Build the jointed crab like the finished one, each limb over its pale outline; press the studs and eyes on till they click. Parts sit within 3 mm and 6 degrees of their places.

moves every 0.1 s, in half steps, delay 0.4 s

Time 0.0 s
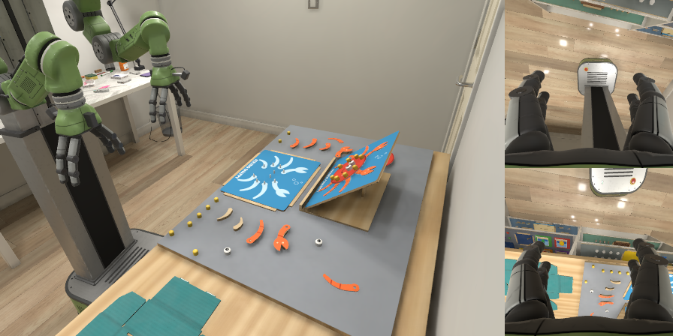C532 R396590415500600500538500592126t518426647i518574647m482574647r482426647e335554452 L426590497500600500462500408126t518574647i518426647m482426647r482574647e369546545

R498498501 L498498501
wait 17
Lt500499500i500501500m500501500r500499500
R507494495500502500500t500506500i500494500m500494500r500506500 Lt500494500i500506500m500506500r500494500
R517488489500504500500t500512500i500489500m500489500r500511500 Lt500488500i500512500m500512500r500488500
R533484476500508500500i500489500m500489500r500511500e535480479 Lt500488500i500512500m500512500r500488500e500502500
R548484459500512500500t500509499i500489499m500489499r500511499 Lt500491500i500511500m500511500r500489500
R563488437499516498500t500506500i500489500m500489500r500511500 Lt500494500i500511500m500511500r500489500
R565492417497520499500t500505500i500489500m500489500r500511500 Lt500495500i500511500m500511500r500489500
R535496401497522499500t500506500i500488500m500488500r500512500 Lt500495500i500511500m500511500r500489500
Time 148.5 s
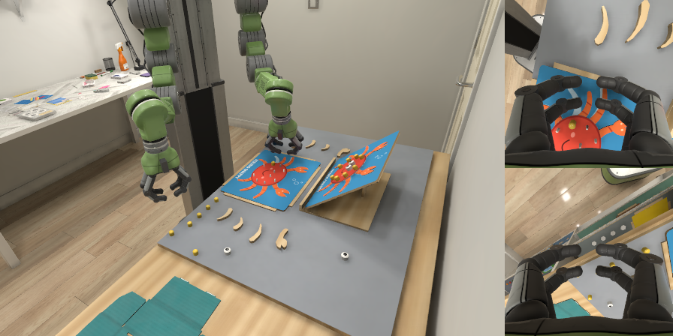C532 R433624425501600500587499549019t518483630i518517630m482517631r482482631e422582499 L520632495509594533596500472018t518517631i518483630m482483631r482518631e501572551

hold
L499508503
L498516501
L498518501
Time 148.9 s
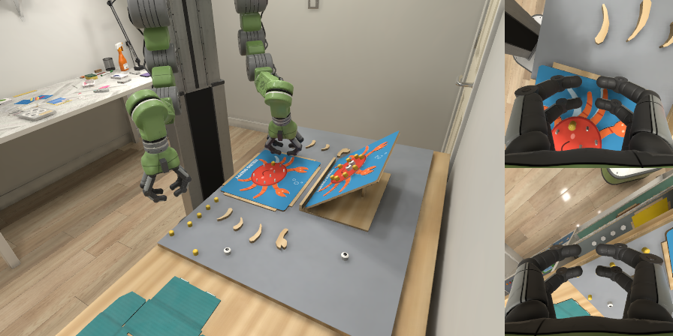C532 R433624425500600500587499549019t518483630i518517630m482517631r482482631e422582498 L520633495510594533596500472018t518517631i518483630m482483631r482518631e502572551

L499516503
L501510502
L499506503
L497502503
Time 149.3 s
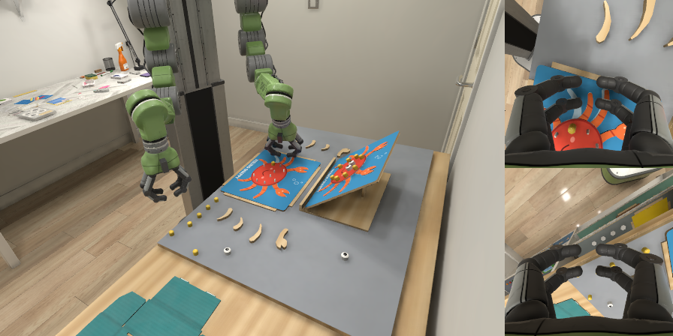C532 R433624425500600500587499549019t518483630i518517630m482517631r482482631e422582498 L520636495510594533596500472018t518517631i518483630m482483631r482518631e501573550

L494500507500496500500
L491500510500488500500
L489500511500480500500m500499500
L489500509500476500500
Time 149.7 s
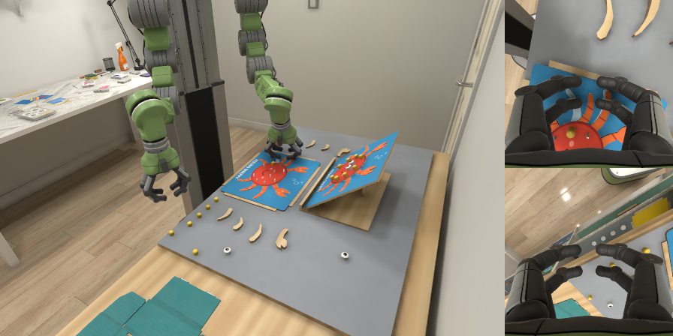C532 R433624425500600500587499549019t518483630i518517630m482517631r482482631e422582498 L520637495510594533596500472018t518517631i518483630m482483630r482518630e501574551

L487500510500476500500
L487500510500474500500
L486500508500474500500
L484500509500474500500e502498504
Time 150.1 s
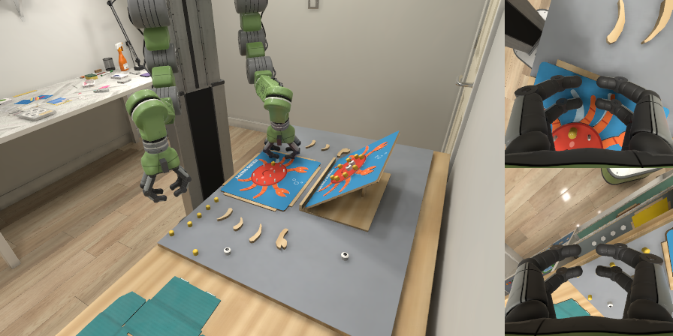C532 R433624425500600500587499549019t518483630i518517630m482517631r482482631e422582498 L517637496505594534599500484018t518517631i518483630m482483630r482517630e501575551

L484500509500474500500e500496504
L485500506500476500500e502498504
L487500505500476500500e502498504
L489500505500482500500e502498504
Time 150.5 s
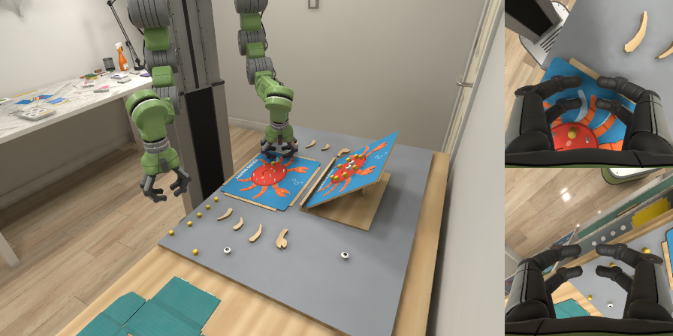C532 R433624425500600500587499549019t518483630i518517630m482517631r482482631e422582499 L514637498499594534600500503018t518517631i518483630m482483630r482517630e501575552

L493500505501490502500e501500502
L497500503r500500501
Lm500499501
hold
